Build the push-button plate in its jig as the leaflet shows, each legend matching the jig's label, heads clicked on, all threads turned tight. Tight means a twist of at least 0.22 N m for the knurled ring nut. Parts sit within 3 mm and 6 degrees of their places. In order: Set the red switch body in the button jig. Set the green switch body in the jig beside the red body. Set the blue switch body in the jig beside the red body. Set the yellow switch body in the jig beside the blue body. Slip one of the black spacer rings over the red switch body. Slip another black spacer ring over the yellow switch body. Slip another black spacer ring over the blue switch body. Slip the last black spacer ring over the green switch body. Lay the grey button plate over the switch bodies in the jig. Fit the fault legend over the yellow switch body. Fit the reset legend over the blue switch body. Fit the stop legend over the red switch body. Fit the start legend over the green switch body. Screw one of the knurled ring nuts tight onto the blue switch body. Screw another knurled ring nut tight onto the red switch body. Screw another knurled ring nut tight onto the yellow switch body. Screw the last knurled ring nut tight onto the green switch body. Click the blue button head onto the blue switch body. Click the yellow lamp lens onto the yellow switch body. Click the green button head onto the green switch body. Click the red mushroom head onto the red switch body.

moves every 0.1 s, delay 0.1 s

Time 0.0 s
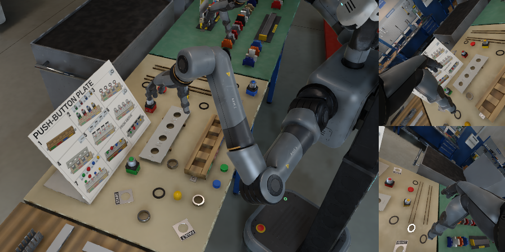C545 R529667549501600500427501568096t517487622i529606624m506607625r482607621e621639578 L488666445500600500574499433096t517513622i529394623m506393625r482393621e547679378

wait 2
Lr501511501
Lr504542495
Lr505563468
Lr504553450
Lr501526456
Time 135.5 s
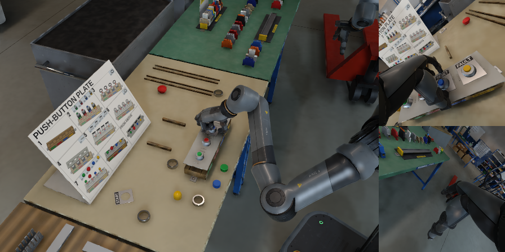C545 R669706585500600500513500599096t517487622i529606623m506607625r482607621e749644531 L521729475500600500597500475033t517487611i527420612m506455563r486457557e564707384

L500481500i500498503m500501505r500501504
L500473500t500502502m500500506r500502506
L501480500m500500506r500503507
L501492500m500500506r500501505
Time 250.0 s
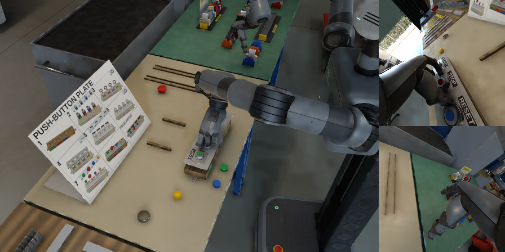C545 R556706588501600500455500589096t517487622i529606623m506607625r482607621e653645589 L517727460500600500535500594020t520479609i526431610m506455563r486458556e552639411

hold
hold
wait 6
Rm500499500
Rm500485500r501492501 L501500499499502501500
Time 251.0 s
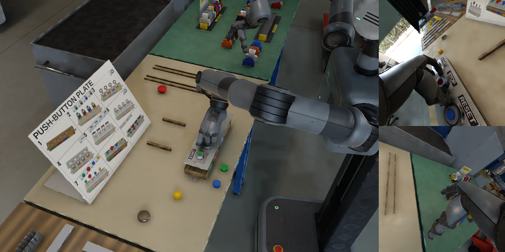C545 R556706588501600500455500589096t517487622i529606623m506607625r482607621e653645589 L517727460500600499537501593020t519479609i526431610m506455563r486458556e552639411

Rm500453486r503463497
Ri500499500m500445466r505438472
Rm500457454r504445451
Rm500481464r502471455
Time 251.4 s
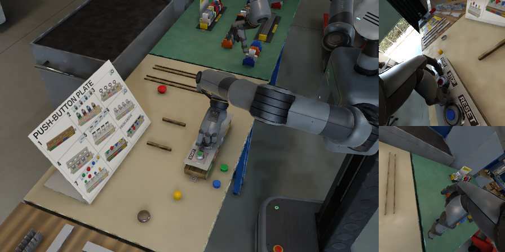C545 R556706588501600500455500589077t517487622i529605624m506555602r486555608e653645589 L517727460499600500537501593020t518479609i526431610m506455563r486458556e552639410

Rm500494482r500493474
Rm500498494
Rr500500494
R497503494500501500500t500505502i499490502 Lt499487496i499512495
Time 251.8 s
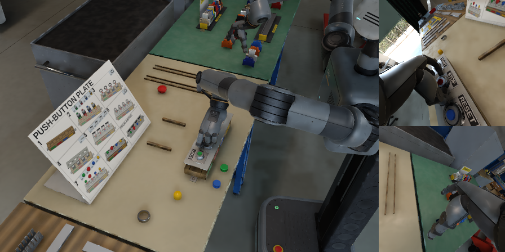C545 R556706588501600500455500589071t517487622i529605624m506544576r487539571e653645589 L517727460499600500537501593020t518479609i526431610m506455563r486458556e552639410

R492510484500503500500t500511502i498484500 Lt501500500i500501500
R484518471500505500500t500511501i499485498 L501499500t500501500i500499500
R477527459500507500500t500511500i499488492 L501498500t500502500i500498500
R473531452500509500500t500509496 L500497500t499503500i500498500
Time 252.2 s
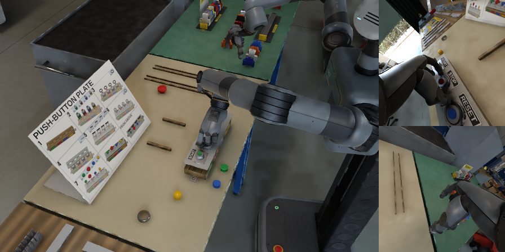C545 R551712580500600500460500592052t517498624i527588623m506544575r487540567e645647591 L517727460499600499538501592021t519480609i526429610m506455563r486458556e552639411

R471532449501509501500t500512489i500496493 L499495499i500498500
R471532450501509501500t500508491i500496493 L500490498t500505499i501493499m500501504r500501504
R473533450500509500500t500504493e429527483 L501484495t499503499i500495499m500502507r500502506
R478531457500507500500t500502498i500499500 L502481483500502500500m500502507r500502508
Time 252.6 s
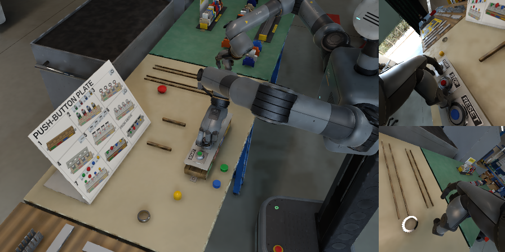C545 R539726558500600501473499596036t517511615i527581613m506544575r487540567e615658592 L517724460499600499538502592027t518484608i527425610m506455565r487458558e553638410

R485524471501505501500t500506499i500495499m500500498r500500498 L503482465500504500500m500500507
R493516484500503501500t500501497i500500499m500500499r500501500 L505484450500506500500r500500504
R498508494t500503500i500497499r500500499 L506486440500508499500m500499504
Rt500507499i499493498m500500498r500501498 L506489436500508499500m500500502
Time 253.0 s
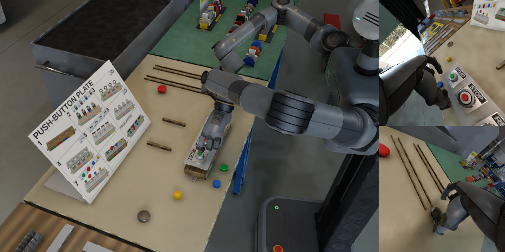C545 R533735548500600501480499598030t517514613i527577612m506544574r487540566e597666585 L518717446498600499544502590029t517485608i527423609m506456573r487460565e559632395

Rt500499498i500502500m500500501r500500501 L506490435500508499500r500500501
Rt500497498r500500501 L505490435500508499500e549505441
L505490434500508500500
L506490435500508500500
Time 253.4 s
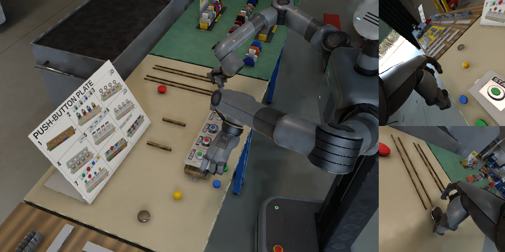C545 R533736548500600501480499598031t517514611i527579612m506544575r487540567e597666585 L521712415499600500556501583029t517485608i527423609m506456575r487460567e577632368

L506490435500509500500
L505491439500508499500
L504492445500507499500
L503493456499505500500
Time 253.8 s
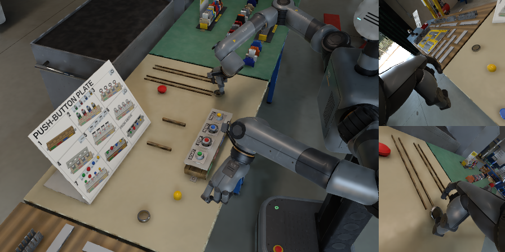C545 R533736548499600501480499598033t517513610i527580612m506544575r487540567e597666585 L523708388499600500566500575029t517485608i527423609m506456575r487460567e603646349

L502495470499503500500
L501497484
L500499493
L500500499
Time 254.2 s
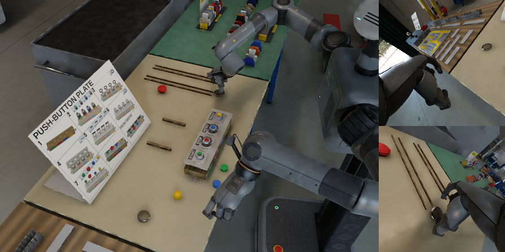C545 R533736548499600501480499598033t517513610i527580612m506544575r487540567e597666585 L524706376500600500569501572029t517485608i527423609m506456575r487460567e616654345

hold
hold
R501500499
R503501499 L500500500
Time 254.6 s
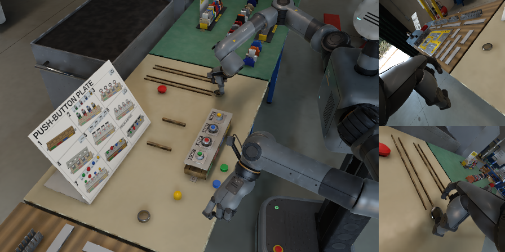C545 R533736548499600501480499598033t517513610i527580612m506544575r487540567e597666585 L524706376500600499569501572029t517485608i527423609m506456575r487460567e616654345

R505502498
R505503499
R503504499
R501505500
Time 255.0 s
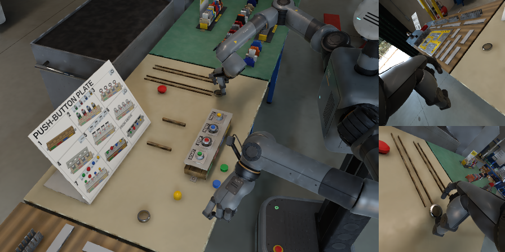C545 R535737547499600501480499598033t517513610i527580612m506544575r487540567e598666585 L524706376500600499569501572029t517485608i527423609m506456575r487460567e616654345

R500506500
R500506500
R500506500
R500506500
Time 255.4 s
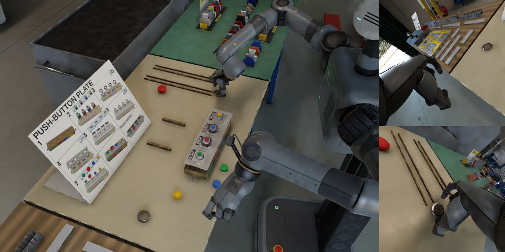C545 R535739547500600501480499598033t517513610i527580612m506544575r487540567e597667585 L524706376500600499569501572029t517485608i527423609m506456575r487460567e616654345

R500505500
R500505500
R500505500
R500504500
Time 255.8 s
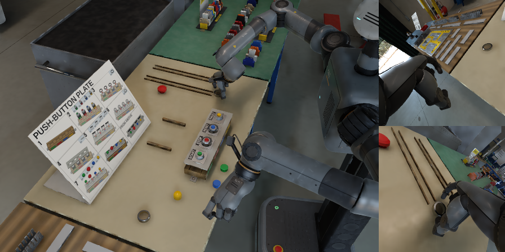C545 R535742547500600501480499598033t517513610i527580612m506544575r487540567e597668585 L524706376500600499569501572029t517485608i527423609m506456575r487460567e616654345

R500503500
R501503500
R501502500
R500502500
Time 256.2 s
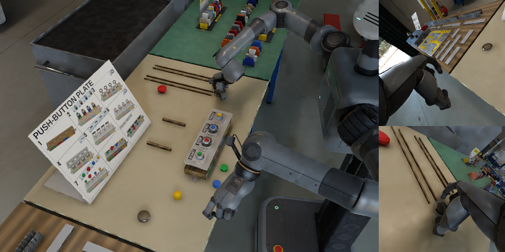C545 R535743547500600501480499598033t517513610i527580612m506544575r487540567e597669585 L524706376500600499569501572029t517485608i527423609m506456575r487460567e616654345

R500502500
R500503500
hold
R500500500
hold
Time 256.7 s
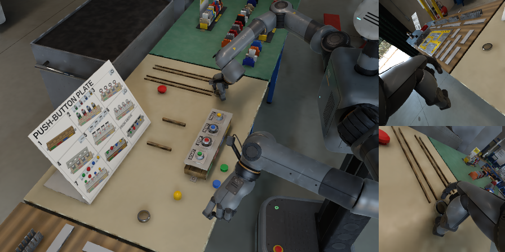C545 R535744547499600501480499598033t517513610i527580612m506544575r487540567e596669585 L524706376500600499569501572029t517485608i527423609m506456575r487460567e616654345

hold
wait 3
R500501500501500499500
R500502501
hold
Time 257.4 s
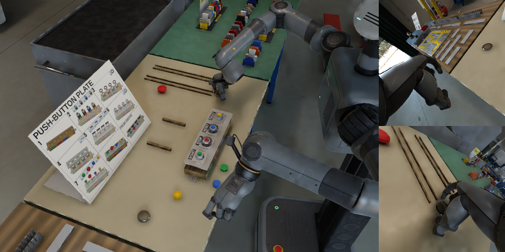C545 R535744547500600502480499598033t517513610i527580612m506544575r487540567e596669585 L524706376500600499569501572029t517485608i527423609m506456575r487460567e616654345

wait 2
R500501501t500505497i500495497
hold
R500500500i500495498
Rt500505500i500495500
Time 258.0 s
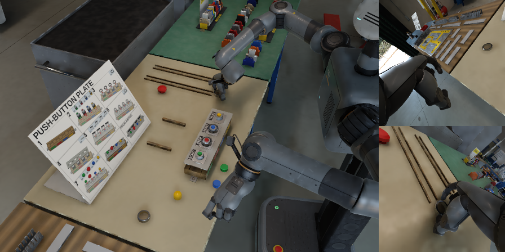C545 R535744547500600502480499598028t517516608i527576609m506544575r487540567e596670585 L524706376500600499569501572029t517485608i527423609m506456575r487460567e616654345

Rt500505500i500495500
Ri500495500
Rt500499500i500499500
Rt500500499i500498499m500500499
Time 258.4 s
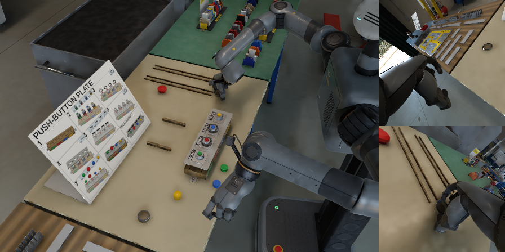C545 R535744547500600502480498598021t517520608i526572609m506544575r487540567e596670585 L524706376500600499569501572029t517485608i527423609m506456575r487460567e616654345

Rt501503499i500496498m500500497r500500497
Rt501505499i500495498
Rm500500497r500500497
Rt500506499i499494498m500500497r500500497
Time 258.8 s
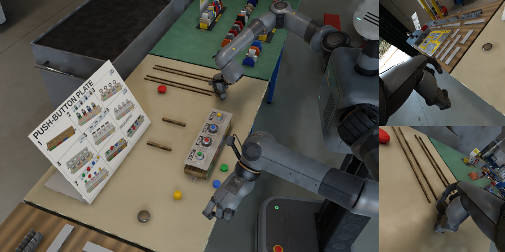C545 R535744547500600502480498598021t517520607i526570608m506544572r487540564e596670585 L524706376500600499569501572029t517485608i527423609m506456575r487460567e616654345

Rm500500497r500500497
Rm500500497r500500497
Rm500500497r500500497
R500498500
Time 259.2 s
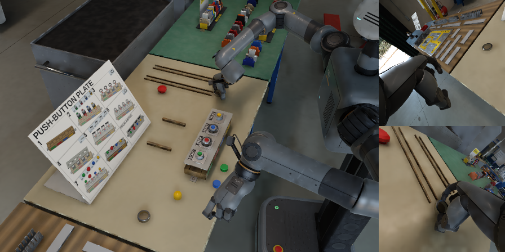C545 R535744547500600502480498598020t516521607i526570608m506544569r487540561e596670585 L524706376500600499569501572029t517485608i527423609m506456575r487460567e616654345

R500497500t502505499m500500497r500501497
R501493500
R501490500m500500497
R500485499m500501498r500501499
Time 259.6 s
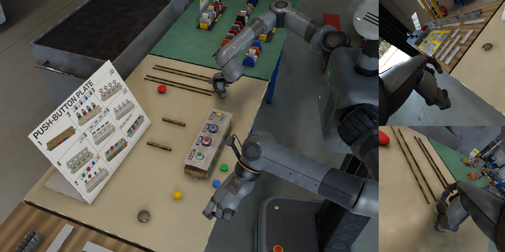C545 R535742547500600502480498598020t517521608i526570608m506544566r487541558e596669585 L524706376500600499569501572029t517485608i527423609m506456575r487460567e616654345

R499481497500498500500
R498478488500488500500
R497478477500477500500
R496481467500469500500
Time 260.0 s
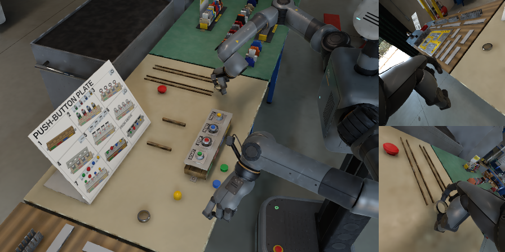C545 R535735545500600502473498596020t517521608i526570608m506545564r487542557e597665585 L524706376500600499569501572029t517485608i527423609m506456575r487460567e616654345

R496485461500465500500
R495488458500464500500
R494489457500463500500
R494490456500463500500
